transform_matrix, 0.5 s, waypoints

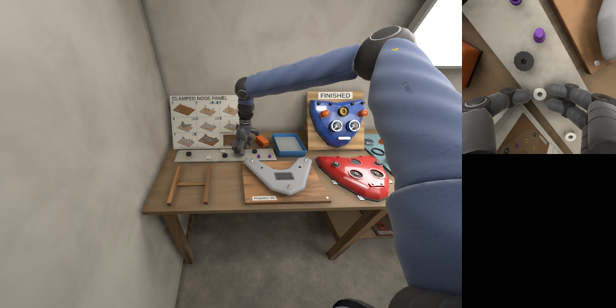R 853 -213 17, 0 0 -100, -70 72 0, 27, tips 0 -25 159, 15 24 160, -15 24 160. Base. Camera 142 -20 599, 76 -13 -64, -17 -99 0
matrix: -0.717 -0.697 -0.002 0.853 -0.697 0.717 -0.001 -0.213 0.002 0.001 -1.000 0.017; gripper: 0.027; thumb: 0.000 -0.025 0.159; index: 0.015 0.024 0.160; middle: -0.015 0.024 0.160
base: 0.000 0.000 0.000

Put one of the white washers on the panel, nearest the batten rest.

matrix: -0.717 -0.697 -0.001 0.853 -0.697 0.717 0.000 -0.212 0.001 0.001 -1.000 0.017; gripper: 0.015; thumb: 0.000 -0.019 0.159; index: 0.015 0.018 0.160; middle: -0.015 0.018 0.160
